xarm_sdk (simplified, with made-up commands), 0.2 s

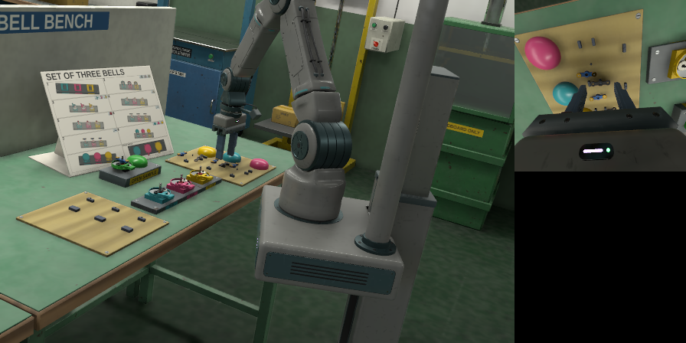R 288 -400 44, 0 0 -100, 49 87 0, 51. Base. Camera 225 1330 595, -2 -95 -32, -99 -3 15
arm.set_servo_cartesian([288.1, -400.0, 44.5, 179.9, -0.1, 150.9])
arm.set_gripper_position(397)
base.move(0.0, 0.0, 0.0)

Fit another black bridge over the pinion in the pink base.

arm.set_servo_cartesian([288.2, -400.1, 38.4, 179.9, -0.1, 151.0])
